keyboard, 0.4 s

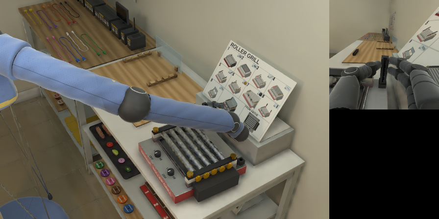R 195 1120 1383, -43 23 87, 89 -2 45, 16, tips 0 -18 176, 15 20 178, -15 19 178. Base. Camera 2160, 0 63 78, 100 0 0

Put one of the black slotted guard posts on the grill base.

> z9 thumb 0 -9 1 index 0 8 1 middle 0 9 1
